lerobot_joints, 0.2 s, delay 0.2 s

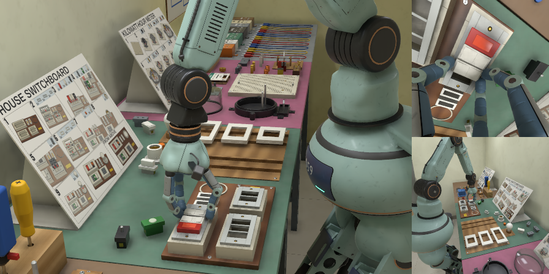R joints -18 30 118 -2 20 44, 408 145 58, 7 5 -100, 91 -42 4, 32, tips 0 -52 147, 8 6 147, -9 6 147. Torso joints 285. Base. Camera 548 1079 611, -18 -90 -39, -98 21 -3
{"j1.pos": -17.8, "j2.pos": 29.7, "j3.pos": 118.4, "j4.pos": -2.2, "j5.pos": 20.3, "j6.pos": 44.2, "grip.pos": 23, "thumb_x.pos": 0.0, "thumb_y.pos": -51.7, "thumb_z.pos": 146.9, "index_x.pos": 8.2, "index_y.pos": 5.5, "index_z.pos": 147.5, "middle_x.pos": -9.0, "middle_y.pos": 5.5, "middle_z.pos": 146.8, "t1.pos": 284.6, "forward.pos": 0.0, "left.pos": 0.0, "turn_left.pos": 0.0}

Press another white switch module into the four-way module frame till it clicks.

{"j1.pos": -17.9, "j2.pos": 29.6, "j3.pos": 118.5, "j4.pos": -2.2, "j5.pos": 20.3, "j6.pos": 44.3, "grip.pos": 27, "thumb_x.pos": 0.0, "thumb_y.pos": -63.4, "thumb_z.pos": 146.1, "index_x.pos": 9.6, "index_y.pos": 2.3, "index_z.pos": 143.6, "middle_x.pos": -7.0, "middle_y.pos": 2.5, "middle_z.pos": 146.8, "t1.pos": 284.6, "forward.pos": 0.0, "left.pos": -0.1, "turn_left.pos": 0.0}
